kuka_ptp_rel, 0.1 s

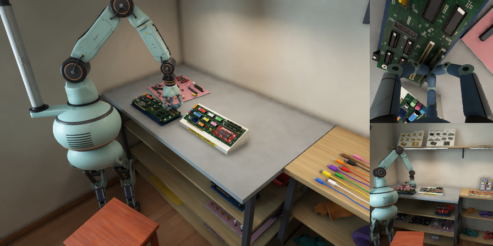R joints 86 40 115 18 26 -48, 2 -447 39, 0 0 -100, 59 -81 0, 8, tips 0 -13 133, 10 6 133, -10 6 132. Torso joints 281. Base. Camera -1304 -469 805, 83 -2 -55, -7 -100 -6

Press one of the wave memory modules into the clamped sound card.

PTP_REL {A1 0.03, A2 -0.28, A3 0.06, A4 -0.14, A5 0.21, A6 0.12}
GRIP(8.8)
